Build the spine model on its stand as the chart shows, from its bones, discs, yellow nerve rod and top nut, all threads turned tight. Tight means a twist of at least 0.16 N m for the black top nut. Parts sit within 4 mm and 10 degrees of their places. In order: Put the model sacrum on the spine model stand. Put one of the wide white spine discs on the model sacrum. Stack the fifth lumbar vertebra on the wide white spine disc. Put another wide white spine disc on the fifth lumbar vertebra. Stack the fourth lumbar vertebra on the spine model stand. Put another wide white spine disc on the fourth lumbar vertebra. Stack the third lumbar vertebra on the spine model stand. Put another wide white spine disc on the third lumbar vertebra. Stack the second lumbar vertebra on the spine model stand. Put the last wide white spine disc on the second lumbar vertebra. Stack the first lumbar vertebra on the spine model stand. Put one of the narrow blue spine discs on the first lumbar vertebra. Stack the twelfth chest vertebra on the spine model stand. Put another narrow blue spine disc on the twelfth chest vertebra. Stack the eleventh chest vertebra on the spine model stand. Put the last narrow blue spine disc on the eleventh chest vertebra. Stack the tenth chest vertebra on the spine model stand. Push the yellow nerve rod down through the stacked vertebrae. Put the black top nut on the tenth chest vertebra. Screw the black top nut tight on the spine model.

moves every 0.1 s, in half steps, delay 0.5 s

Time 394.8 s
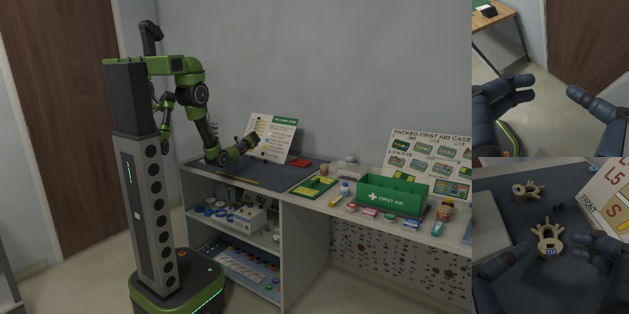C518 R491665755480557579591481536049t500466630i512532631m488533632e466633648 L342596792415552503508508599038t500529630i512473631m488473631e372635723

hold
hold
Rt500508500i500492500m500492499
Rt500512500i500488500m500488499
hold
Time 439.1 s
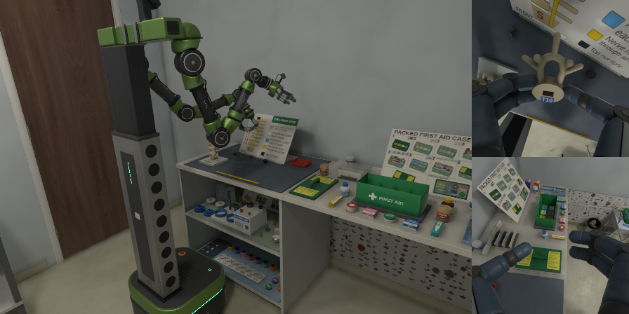C518 R566563637567553448447485417046t500468630i512531631m488531631e471599632 L513626747496599511590508457030t500524629i512476631m488477631e419582719

L462618476486474493500t500494497m500506497
L466604487487478495500t500493497i500506497
L472588496489484496500
L481566498493490497500
L486552501498494498500t500496499i500505498m500504498
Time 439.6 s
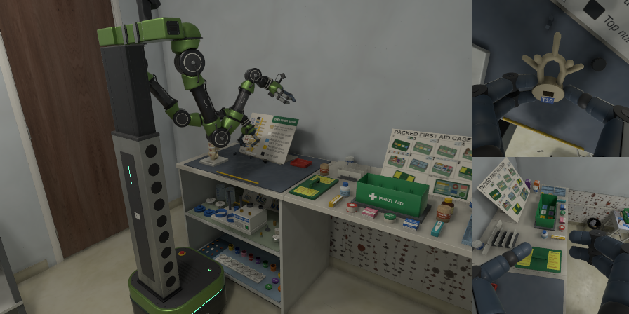C518 R566563638567553448447485417046t500468630i512531631m488531631e471599632 L512649732498600508594505466030t500524629i512477630m488477631e414588710

L490534500500496498500
L494522501
L496512501
hold
hold
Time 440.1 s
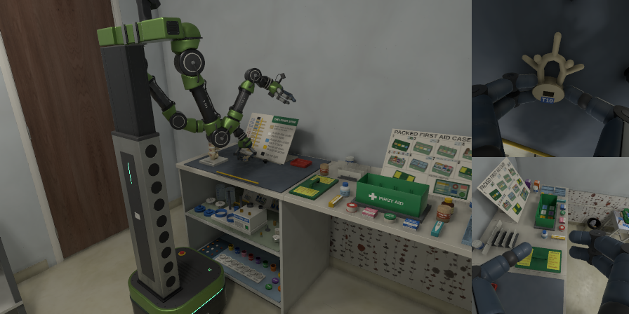C518 R566563638567553448447485417046t500468630i512531631m488531631e471599632 L506668729500600500598500478030t500524629i512477630m488477630e408591709

hold
hold
R489512513500488500500t500499500i500501500m500501500 Lt500498499i500502499m500502499
R478530530498478502500 Lt500499500i500501500m500501500
R468548548497466503500 L496498499t500502500i500498500m500498500
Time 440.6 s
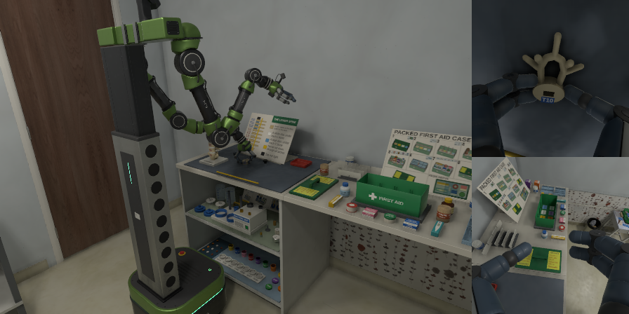C518 R566563638567553448447485417046t500468630i512531631m488531631e471599632 L506673729500600500598500480030t500524629i512477630m488477630e409591710

R460558560497458505500 L496496499t500503500i500497500m500497500
R458564567497454505500 L496490499t500504500i500496500m500496500
R454568570497452505500 L498476500t500505500i500495500m500495500
R453570572497450505500 L502450502502500500500
R453570572495450505500 L509422502504502499500t500502500
R452570570497450505500 L519396504509502496500
